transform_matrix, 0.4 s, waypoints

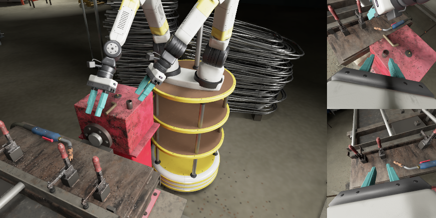R 717 -190 1020, 67 -1 -74, -2 -100 0, 36. L 527 -83 1023, 43 -47 -77, -74 -67 0, 50. Camera 1239 343 1517, -75 -33 -57, -40 92 0
right matrix: 0.741 -0.017 0.672 0.717 -0.015 -1.000 -0.008 -0.190 0.672 -0.005 -0.741 1.020; gripper: 0.036
left matrix: 0.516 -0.744 0.425 0.527 -0.577 -0.668 -0.470 -0.083 0.634 -0.003 -0.774 1.023; gripper: 0.050

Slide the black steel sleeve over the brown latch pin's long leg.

right matrix: 0.763 -0.027 0.645 0.675 -0.020 -1.000 -0.018 -0.231 0.646 0.001 -0.764 1.018
left matrix: 0.501 -0.761 0.411 0.523 -0.591 -0.649 -0.480 -0.101 0.632 -0.002 -0.775 1.022
